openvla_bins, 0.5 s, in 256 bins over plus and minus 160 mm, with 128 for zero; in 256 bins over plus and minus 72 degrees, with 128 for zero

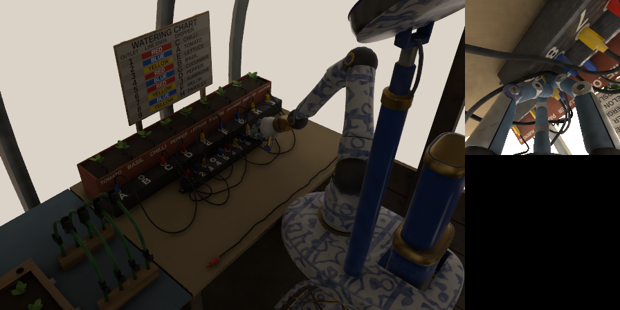R 79 -87 1705, -61 16 78, -56 -78 -28, 6, tips 0 8 135, 11 8 147, -11 4 147. Base. Camera 1037, -1 -79 -62

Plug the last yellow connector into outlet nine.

128 128 128 128 128 128 8 128 128 128 128 128 128 128 128 128 128 128 128
